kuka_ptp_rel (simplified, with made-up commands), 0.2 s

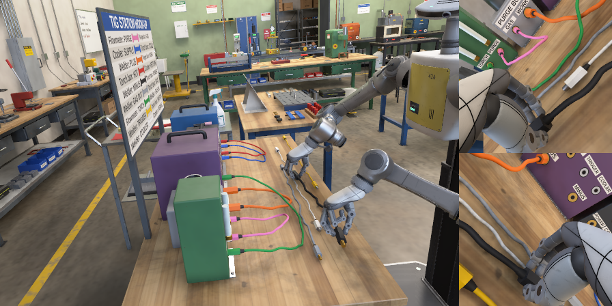R joints 39 41 -66 121 12 -93 69, 566 -148 24, 2 -21 -98, 100 9 0, 21, tips 15 31 134, 26 69 136, 7 67 135, -11 44 68. L joints 14 48 -31 128 16 -84 39, 549 317 48, 3 21 -98, -99 12 0, 20, tips 16 -32 134, 26 -67 135, 7 -68 135, -12 -47 60. Torso joints 800. Base. Camera 864 1138 650, -1 -93 -36, -99 5 -9

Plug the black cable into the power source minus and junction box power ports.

R: PTP_REL {A1 0.83, A2 0.19, A3 1.08, A4 1.67, A5 1.38, A6 -1.95, A7 -0.35}
R: GRIP(10.5)
L: GRIP(4.9)
